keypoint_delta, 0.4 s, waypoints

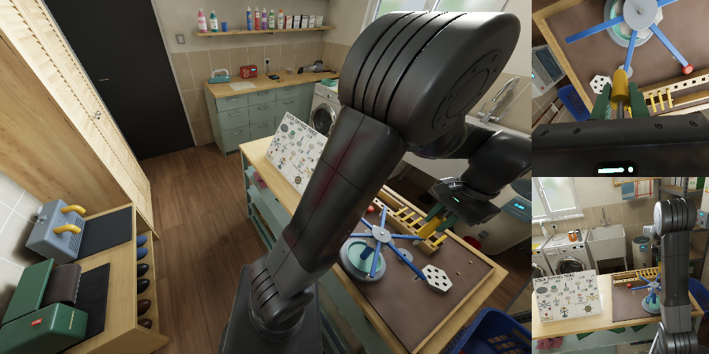R 464 434 286, 0 100 0, -24 0 97, 23. Base. Camera 712, 0 68 74, 100 0 0

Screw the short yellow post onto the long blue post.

R408493514502499510497499489 B500500500
